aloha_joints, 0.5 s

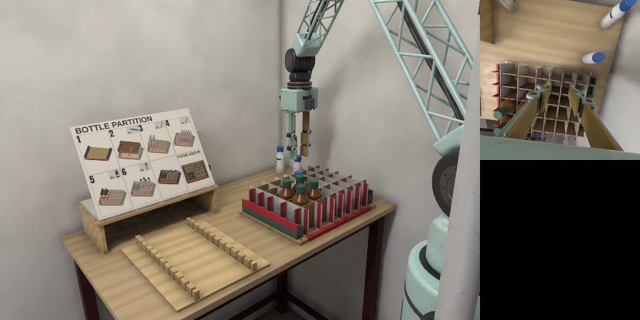R joints 20 36 101 1 44 -21, 750 -262 195, -1 1 -100, 0 -100 -1, 48. Torso joints 147. Camera -199 757 620, 75 -58 -31, -62 -78 -4
[0.352, 0.626, 1.761, 0.009, 0.771, -0.361, 0.28, 0.147]

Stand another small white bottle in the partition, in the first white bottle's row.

[0.411, 0.765, 1.463, 0.002, 0.918, -0.414, 0.28, 0.147]
